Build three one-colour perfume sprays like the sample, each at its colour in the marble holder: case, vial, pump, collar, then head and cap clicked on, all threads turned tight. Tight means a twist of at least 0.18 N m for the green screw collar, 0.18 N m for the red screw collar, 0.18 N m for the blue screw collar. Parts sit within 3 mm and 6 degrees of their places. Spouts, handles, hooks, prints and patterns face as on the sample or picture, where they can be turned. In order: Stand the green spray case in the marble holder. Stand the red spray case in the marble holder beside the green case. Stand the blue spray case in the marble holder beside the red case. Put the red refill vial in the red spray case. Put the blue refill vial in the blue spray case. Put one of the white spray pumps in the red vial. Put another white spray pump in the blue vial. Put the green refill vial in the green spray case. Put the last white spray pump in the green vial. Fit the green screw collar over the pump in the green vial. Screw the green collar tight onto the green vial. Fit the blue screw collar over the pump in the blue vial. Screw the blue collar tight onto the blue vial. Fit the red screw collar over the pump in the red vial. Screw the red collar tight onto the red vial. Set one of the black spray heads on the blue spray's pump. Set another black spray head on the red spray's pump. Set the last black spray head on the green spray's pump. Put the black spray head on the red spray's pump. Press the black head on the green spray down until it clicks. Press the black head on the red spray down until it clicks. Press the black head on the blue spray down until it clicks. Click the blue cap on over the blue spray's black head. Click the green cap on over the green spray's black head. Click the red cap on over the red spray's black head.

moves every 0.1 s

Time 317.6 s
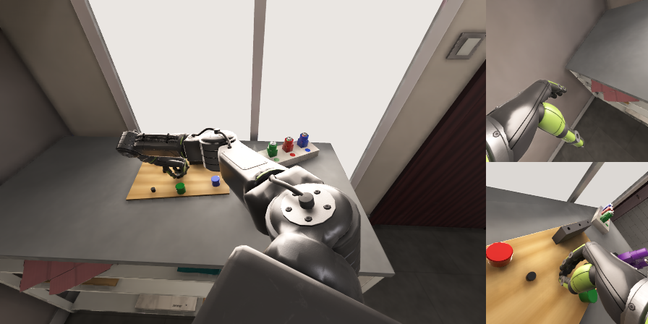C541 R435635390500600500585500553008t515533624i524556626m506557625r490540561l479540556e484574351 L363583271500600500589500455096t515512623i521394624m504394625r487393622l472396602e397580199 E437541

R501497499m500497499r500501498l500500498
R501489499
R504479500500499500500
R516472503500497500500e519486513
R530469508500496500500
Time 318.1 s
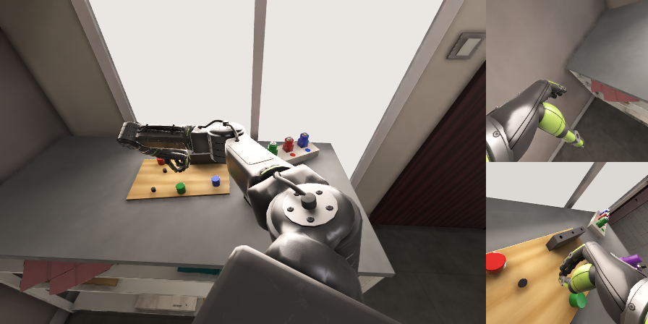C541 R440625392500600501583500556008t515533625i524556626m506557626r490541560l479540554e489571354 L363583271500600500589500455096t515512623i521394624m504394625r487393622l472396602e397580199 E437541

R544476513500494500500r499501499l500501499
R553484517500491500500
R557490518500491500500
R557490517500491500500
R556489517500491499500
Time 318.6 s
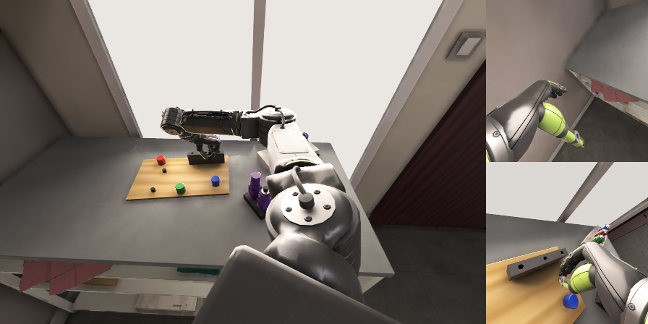C541 R468618402500600501573500568008t515533625i524556626m506557626r490542559l478541553e520565361 L362583271500600500589500455096t515512623i521394624m504394625r487393622l472396602e396580199 E437541

R556489517500491499500
R555490517500491500500
R556490517500491500500
R556489517500492500500
R556489517501491500500
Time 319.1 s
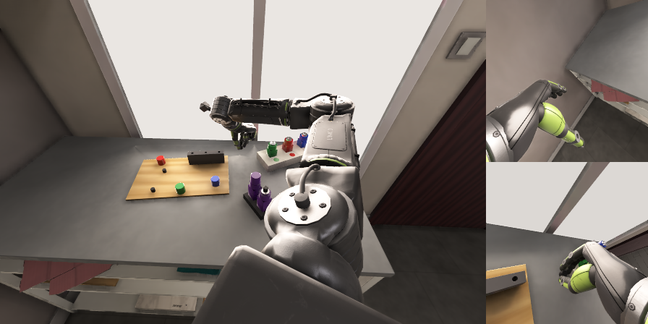C541 R496613411500600501562499579008t515533625i524556626m506557626r490542559l478541553e549555356 L362583271500600500589500455096t515512623i521394624m504394625r487393622l472396602e396580199 E437541

R555490517501491500500
R556490517500491500500e538485478
R556489518500491500500
R556489518501491500500
R556490518501492500500
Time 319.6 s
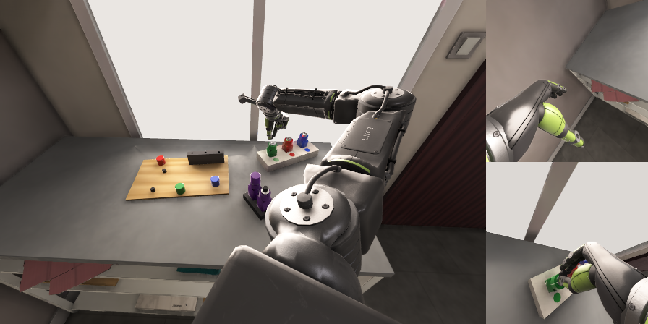C541 R530608423499600502545498589008t515533625i524556626m506557626r490542559l478541553e569546344 L362583271500600500589500455096t515512623i521394624m504394625r487393622l472396602e396580199 E437541

R556490518501492500500
R555489517500491500500
R556489517500491500500
R552492516501492500500
R544497514501493499500
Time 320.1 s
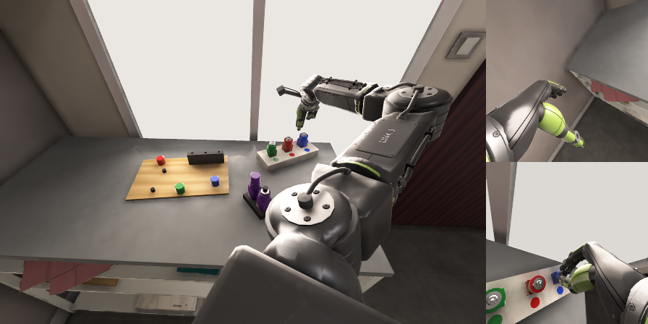C541 R557604432499600502532498595008t515533625i524556626m506557626r490542559l478541553e577543337 L362583271500600500589500455096t515512623i521394624m504394625r487393622l472396602e396580199 E437541

R528504509501495499500
R512510504
R504507500
hold
hold
hold
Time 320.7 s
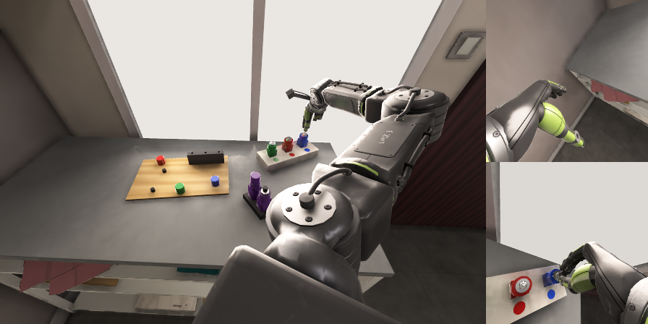C541 R565607435499600503528497596008t515533625i524556626m506557626r490542559l478541553e577544337 L362583271500600500589500455096t515512623i521394624m504394625r487393622l472396602e396580199 E437541

hold
R500499499500499500500
hold
hold
R500501500
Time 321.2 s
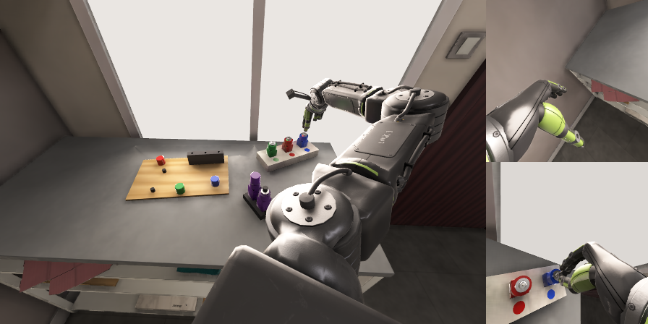C541 R565607435499600503527497596008t515533625i524556626m506557626r490542559l478541553e577544337 L362583271500600500589500455096t515512623i521394624m504394625r487393622l472396602e396580199 E437541

R500504501500500501500
R500505500
R500504499
hold
hold
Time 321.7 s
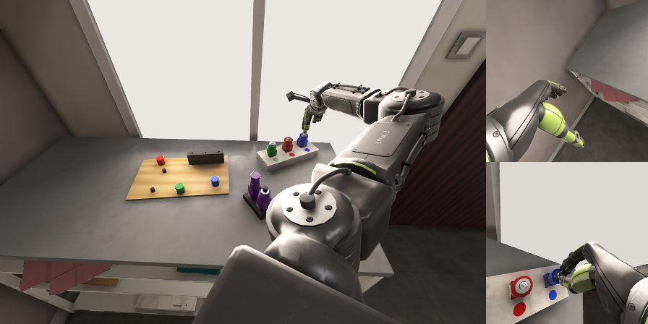C541 R565610436498600503527498596008t515533625i524556626m506557626r490542559l478541553e576545337 L362583271500600500589500455096t515512623i521394624m504394625r487393622l472396602e396580199 E437541

hold
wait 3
Rt500503499i500498499m500499499
R500499499500499500500t500499500i500499500m500499500
Rt500498500i500502500m500502500
R499499498500499500500t500496500i500505500m500504500
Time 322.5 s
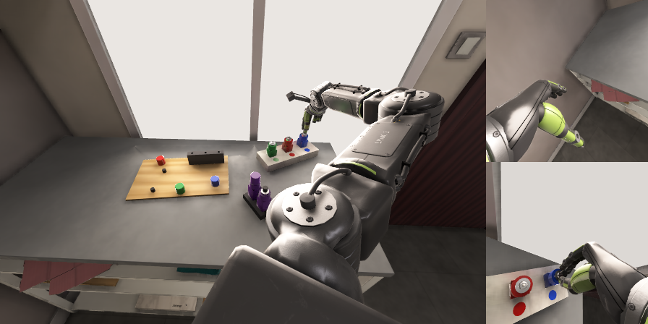C541 R565610436498600503526498597011t515531625i524557626m506558626r490542559l478541553e576545337 L362583271500600500589500455096t515512623i521394624m504394625r487393622l472396602e396580199 E437541

Rt500491500i501513500m500511500r500500502l500500501
R500497499500499500500t500494500i500511500m500511500r500498503l500499504
R499488498t500497500i500507500m500506500r501498504e502504499
R494480496500498500500t500501500l500500503e504501495
R477484489500492500500i500499500r500500502l501500502
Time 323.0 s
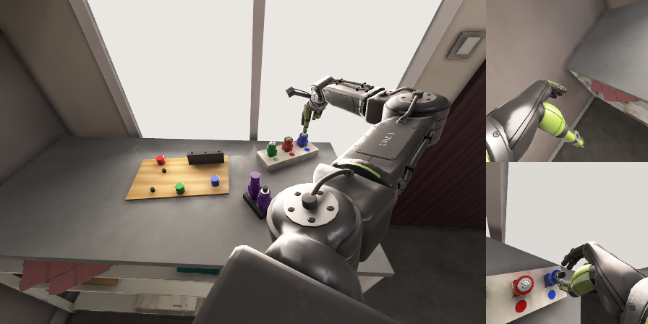C541 R563605435498600503522498597027t515526625i524568626m506568625r491539563l478540557e578545336 L362583271500600500589500455096t515512623i521394624m504394625r487393622l472396602e396580199 E437541

R460493482500487500500r500501503l501499502
R448501478500484500500l501499502
R444506476500483500500r500500502
R443508475500482500500
R443508474499482500500
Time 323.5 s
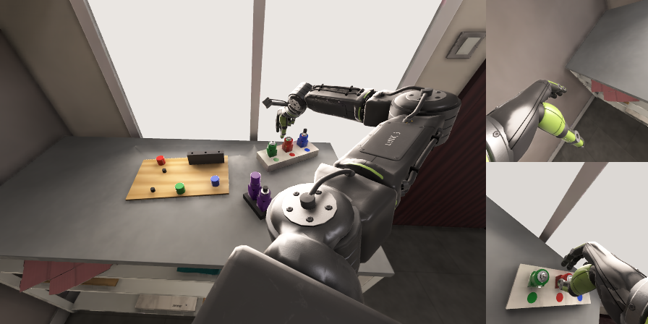C541 R534607423499600502491498600026t515526625i524567626m506568625r490540566l479539559e579543334 L362583271500600500589500455096t515512623i521394624m504394625r487393622l472396602e396580199 E437541

R442508474499482500500
R443508475500482500500
R443508475500482500500
R443508475500482500500e485509516
R444507475500483500500e483510517
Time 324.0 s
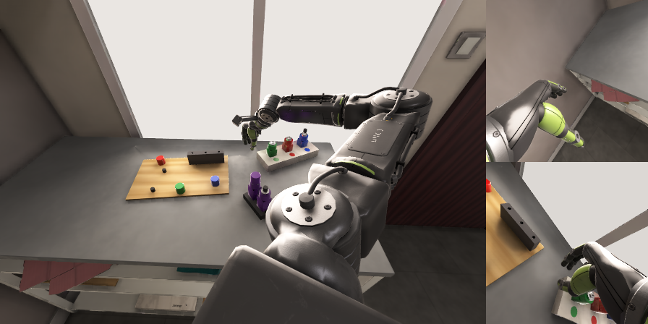C541 R502612409499600502458498591026t515526625i524567626m506568625r490540566l479539559e573545341 L362582271500600500589500455096t515512623i521394624m504394625r487393622l472396602e396580199 E437541

R445507475500483500500e481511518
R445507476499482500500
R444507476500482501500
R443508475500482500500
R444508475500482500500
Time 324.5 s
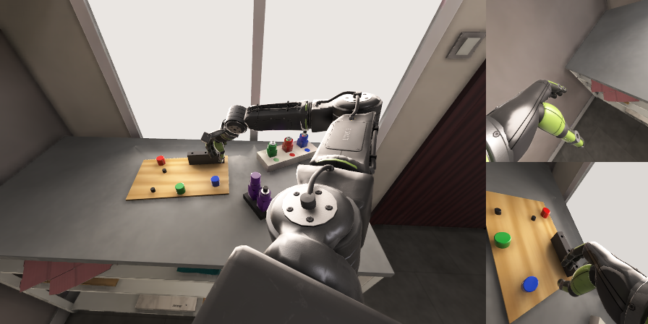C541 R470617396500600501430499571026t515526625i524567626m506568625r490540566l479539559e560551351 L362583271500600500589500455096t515512623i521394624m504394625r487393622l472396602e396580199 E437541

R444508475500483500500
R445507475500483500500
R444507475500482500500
R444507476500482500500
R445507476500483500500
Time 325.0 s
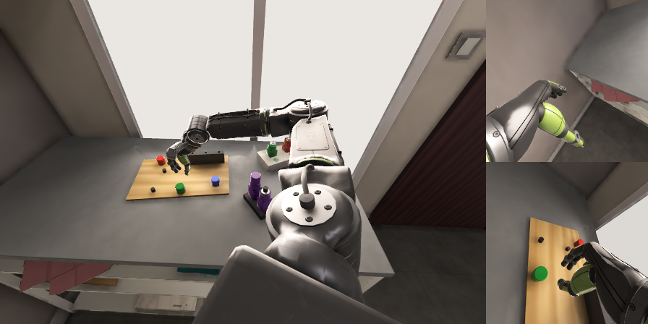C541 R439623383500600500410500544026t515526625i524567626m506568625r490540566l479539559e538559360 L362583271500600500589500455096t515512623i521394624m504394625r487393622l472396602e396580199 E437541

R445507476500483501500
R448507477500484501500
R455506480500486500500e455507501
R469507486501490500500e469505499
R483509492501494501500
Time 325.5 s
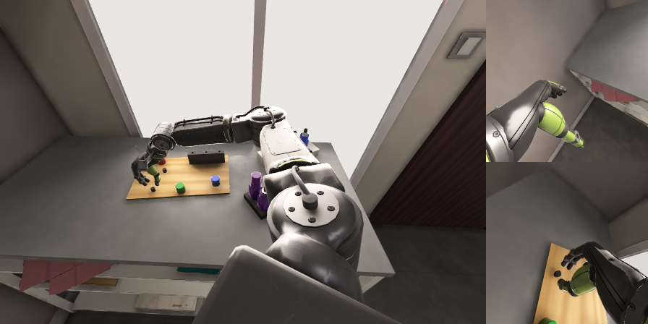C541 R416627373501600500402500520026t515526625i524567626m506568625r490540566l479539559e515564361 L363582271500600500589500455096t515512623i521394624m504394625r487393622l472396602e397580199 E437541

R495506496
R499501498
hold
hold
hold
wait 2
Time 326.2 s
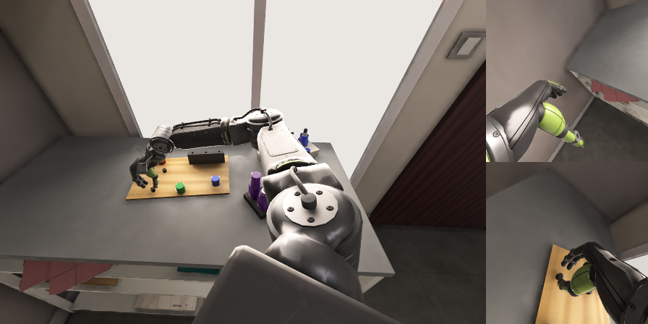C541 R415628373500600500402500519026t515526625i524567626m506568625r490540566l479539559e513566361 L362582271500600500589500455096t515512623i521394624m504394625r487393622l472396602e397580199 E437541

R502499500
hold
hold
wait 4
R500504499
R501510499
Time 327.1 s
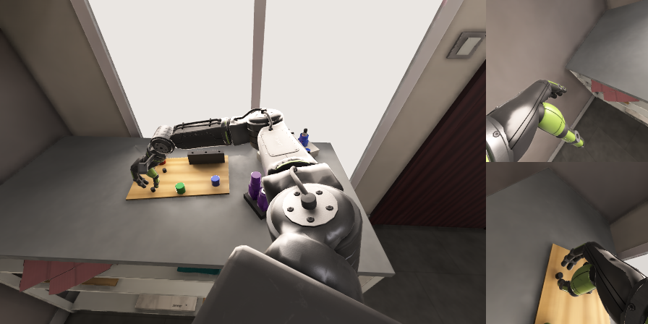C541 R415629373500600500402500519026t515526625i524567626m506568625r490540566l479539559e513566361 L362582271500600500589500455096t515512623i521394624m504394625r487393622l472396602e397580199 E437541

R501512499
R500510499
R500505499
hold
hold
Rt500507500i500493500m500495500
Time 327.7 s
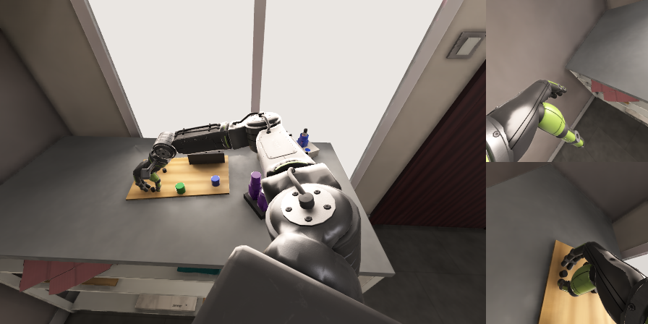C541 R415634373500600500402500519026t515526625i524567626m506568625r490540566l479539559e513568361 L362582271500600500589500455096t515512623i521394624m504394625r487393622l472396602e397580199 E437541

hold
Ri500493500m500495500
Rt500506500i500492500m500494500
Rt500506500i500493500m500495500
Rt500506499i500492499m500494499
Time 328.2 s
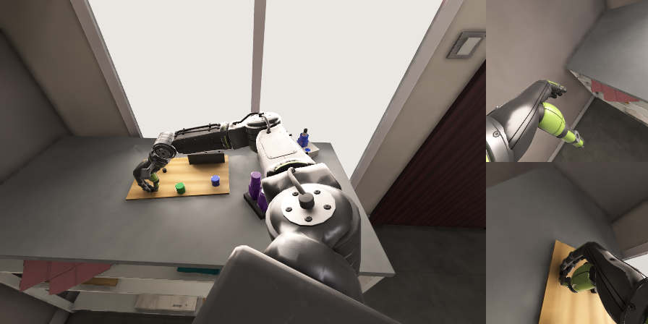C541 R415634373500600500402500519009t515534625i524557627m506560626r490540566l479539559e513568361 L362582271500600500589500455096t515512623i521394624m504394625r487393622l472396602e397580199 E437541

Rt501504498i499496498m500498499
Rt501508497i498495498m500497498r500501498l500500499
Rr500500497l500500497
Ri499496499
Rr500500497
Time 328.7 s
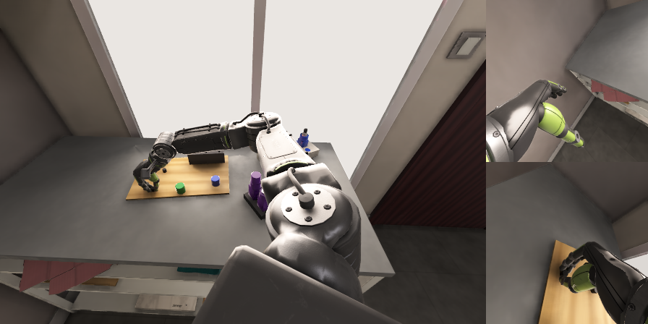C541 R415634373500600500402500519008t514534625i524556626m507559625r490540563l479539557e513568361 L362582271500600500589500455096t515512623i521394624m504394625r487393622l472396602e397580199 E437541

Rr500500497l501501498
hold
R501497499r500501498l500501498
R503490500500501500500
R509482502500504500500
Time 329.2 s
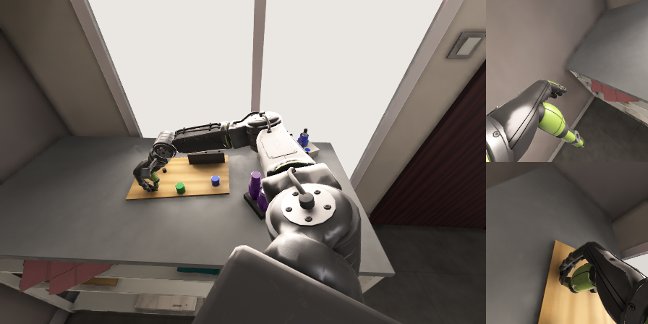C541 R416633373500600500402500519008t514535624i524556626m507559625r490541560l479541554e513567361 L362582271500600500589500455096t515512623i521394624m504394625r487393622l472396602e397580199 E437541

R524482508500512500500
R539485514500520500500
R550487518500525500500
R554487521500528501500
R554487521500528501500
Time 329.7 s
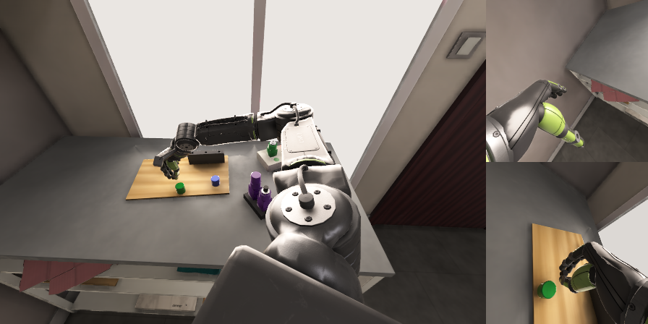C541 R437625382499600501416499555008t514535624i524556626m507559625r490541560l478541554e533561361 L362582271500600500589500455096t515512623i521394624m504394625r487393622l472396602e396580199 E437541

R554488520500528500500
R553487520500528500500
R553487521500528500500
R554488521500528500500
R554488521500528500500
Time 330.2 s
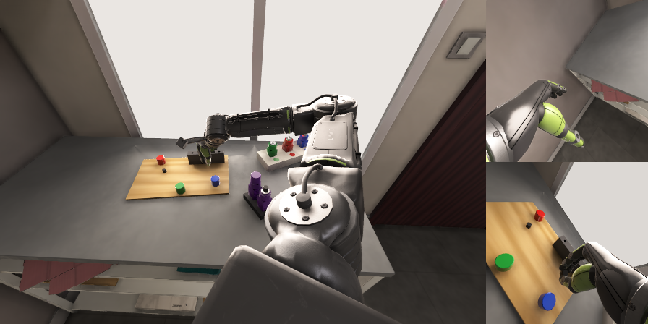C541 R467618395498600501457498590008t514535624i524556626m507559625r490541560l478541554e553554355 L362582271500600500589500455096t515512623i521394624m504394625r487393622l472396602e396580199 E437541

R554487521501528500500
R555487521501528499500
R555488521500528500500
R554488521500528500500e518497489
R554487521500528500500t502507498r499501499l500500499
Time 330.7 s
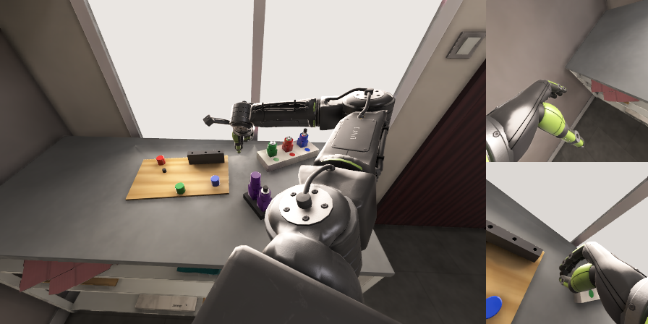C541 R494613406498600503504497600008t514535624i524556626m507559625r490541560l478541554e564549348 L362582271500600500589500455096t515512623i521394624m504394625r487393622l472396602e396580199 E437541

R554487522500528500500
R555488522501528500500
R555487521501528500500
R555486522501528500500
R553488521500527500500
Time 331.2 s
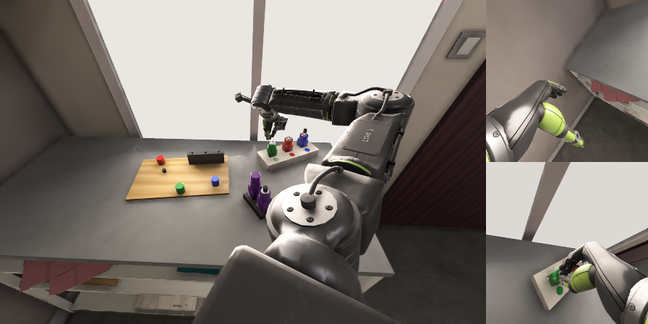C541 R528606420499600504559498581008t515535624i524556626m507559625r490542559l478541553e569547345 L362583271500600500589500455096t515512623i521394624m504394625r487393622l472396602e396580199 E437541

R549491519500525499500
R541495516501522499500
R527502510501514500500
R514509504501507500500
R505507501
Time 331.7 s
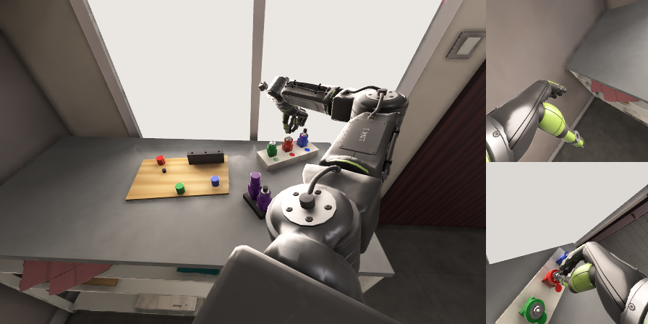C541 R546606427500600504583498556008t515535624i524556626m507559625r490542559l478541553e567548346 L362583271500600500589500455096t515512623i521394624m504394625r487393622l472396602e396580199 E437541

hold
hold
hold
hold
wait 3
R500502497
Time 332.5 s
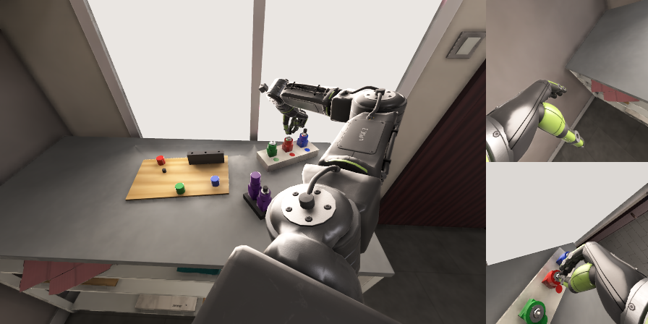C541 R546607427500600504583497556008t515535624i524556626m507559625r490542559l478541553e567548346 L362583271500600500589500455096t515512623i521394624m504394625r487393622l472396602e396580199 E437541

R500505497501501500500
R501506497
R501505498
hold
R500499499
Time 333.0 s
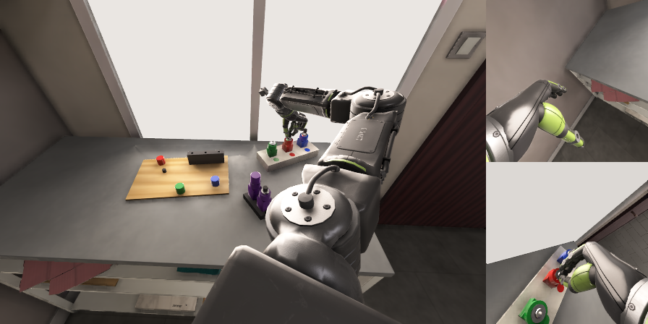C541 R547610427501600505583497555008t515535624i524556626m507559625r490542559l478541553e567548346 L362583271500600500589500455096t515512623i521394624m504394625r487393622l472396602e396580199 E437541

hold
hold
hold
hold
hold
R500499499500499500500t501503499i499497499m500499500
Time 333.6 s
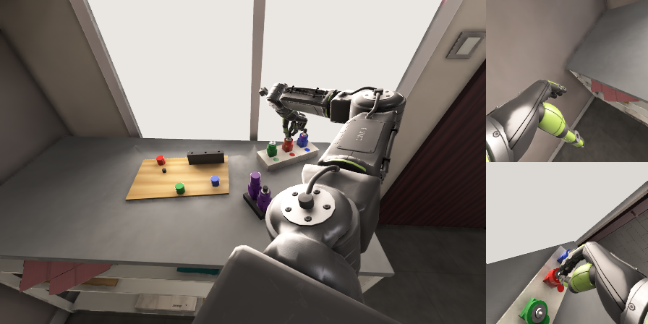C541 R547610427500600505583497556008t515535624i524556626m507559625r490542559l478541553e567548346 L362583271500600500589500455096t515512623i521394624m504394625r487393622l472396602e396580199 E437541

Rt500499500i500499500m500499500
R501499498500499500500t500498500i500502500m500502500
Rt500496500i500505500m500505500
R500499499500499500500t500491500i500515500m500510500r500500502l500500501
R500497499t500493500i499513499m500508500r500500503l501499504
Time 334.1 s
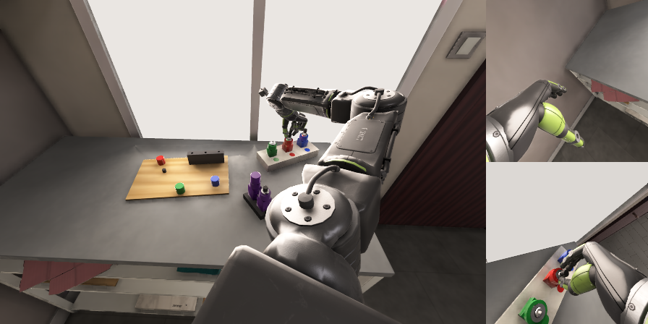C541 R546610427500600505582497557022t515528625i524565626m507566625r490542560l478541554e567548346 L362583271500600500589500455096t515512623i521394624m504394625r487393622l472396602e396580199 E437541

R499488498500499500500t500496500i499507499m500503500r500501503
R494480497i499500499r500500503l501499504
R477483494500497500500i500498500
R458490490500495500500r500500502
R446499487500494500500r500500502l500500501
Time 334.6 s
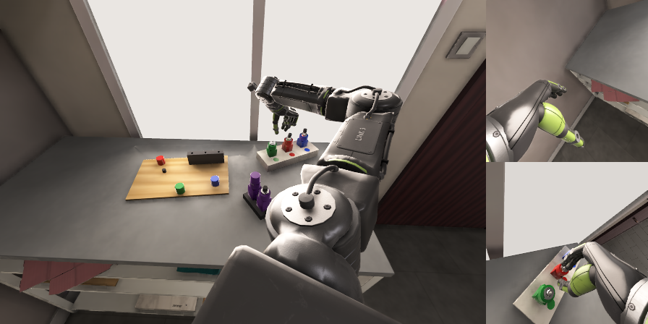C541 R533604424500600505579497562026t515526625i524568626m507567625r490542564l479539559e565548348 L362582271500600500589500455096t515512623i521394624m504394625r487393622l472396602e396580199 E437541

R442505486500493500500r500499501
R441508486499493500500r500499501
R440507486499494500500
R440507485499494500500r500499501
R441507485500493500500
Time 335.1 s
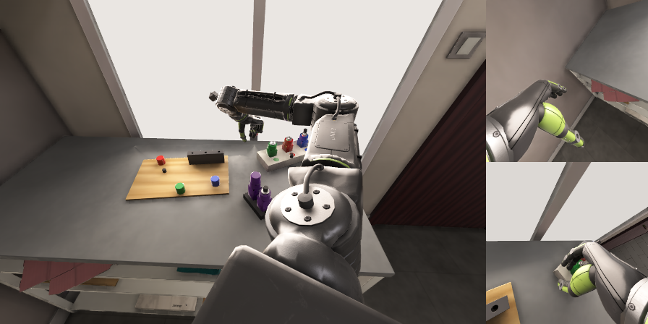C541 R500609416500600503570498571026t515526625i524567626m507567625r490541566l478539559e550554356 L362583271500600500589500455096t515512623i521394624m504394625r487393622l472396602e396580199 E437541

R440507486500493500500
R441507486499493500500e458510512
R440507486499493500500e456508509
R440506486500493501500
R441507485500493500500
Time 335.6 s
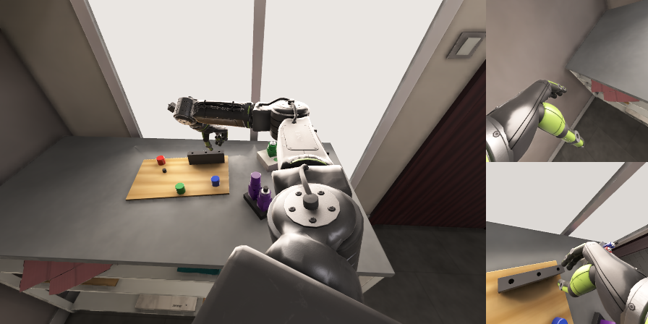C541 R467614409500600502560498580026t515526625i524567626m507567625r490540566l478539559e527560362 L362583271500600500589500455096t515512623i521394624m504394625r487393622l472396602e396580199 E437541

R440507485500493500500
R440507486500494501500
R440507486499494501500
R440506486499493500500e444503488
R442508486500493500500
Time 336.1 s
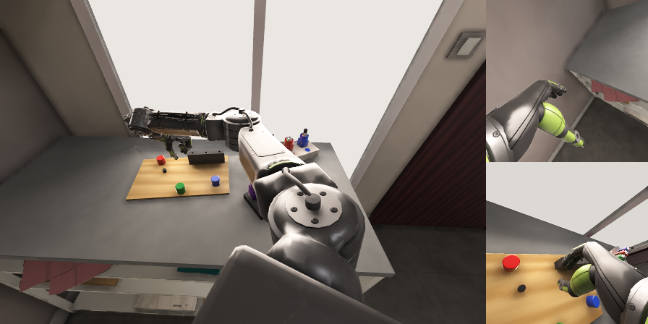C541 R434618402500600500549500587026t515526625i524567626m507567625r490540566l478539559e498565358 L362583271500600500589500455096t515512623i521394624m504394625r487393622l472396602e397580199 E437541

R449514487501494501500
R460521489500495500500
R477521494500497500500
R491518497
R499510499
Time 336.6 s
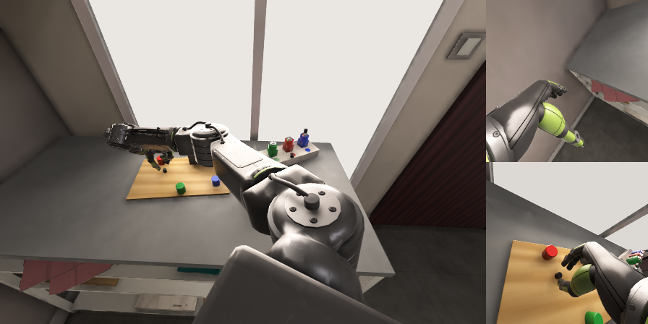C541 R419629398501600500544500590026t515526625i524567626m507567625r490540566l478539559e480569350 L363583271500600500589500455096t515512623i521394624m504394625r487393622l472396602e397580199 E437541

hold
hold
hold
hold
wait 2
R501504498
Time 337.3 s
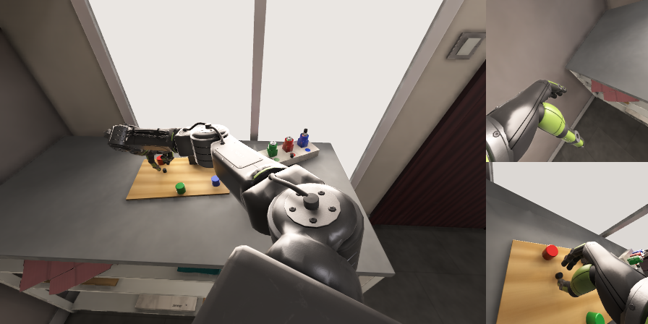C541 R419629398500600500544500590026t515526625i524567626m507567625r490540566l478539559e480570349 L363583271500600500589500455096t515512623i521394624m504394625r487393622l472396602e397580199 E437541

R501510498
R500511498
R500509498
hold
R501500499
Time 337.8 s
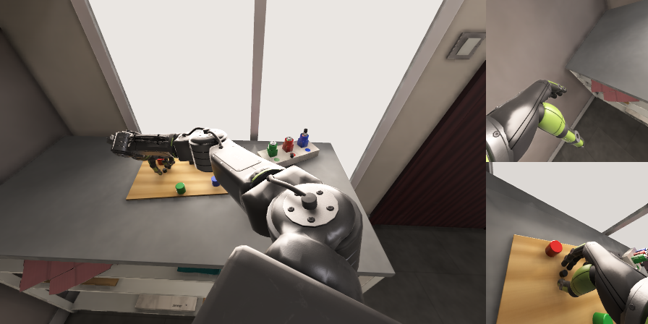C541 R419634398500600500544500590026t515526625i524567626m507567625r490540566l478539559e479572348 L363583271500600500589500455096t515512623i521394624m504394625r487393622l472396602e397580199 E437541

hold
hold
Rt500506500i500494500m500495500
hold
Ri500494500m500495500
Rt500505500i500494500m500495500
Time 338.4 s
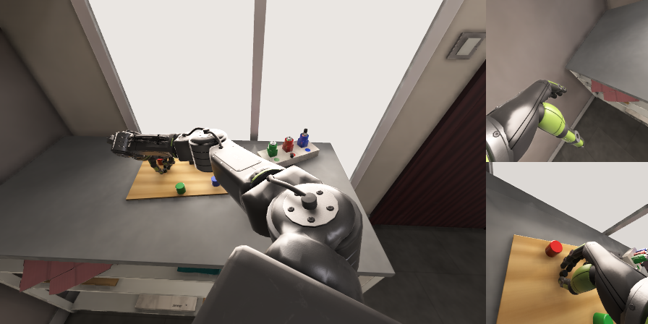C541 R419634398500600500544500590015t515531625i524561626m507562625r490540566l478539559e479572348 L363583271500600500589500455096t515512623i521394624m504394625r487393622l472396602e397580199 E437541

Rt500505500i500494500m500495500
Rt500505500i500494500m500495500
Rt500500499i500493500m499500500
Rt500504499i499498499m499498499
Rt501508497i499497498m500497498r500500498l501500498
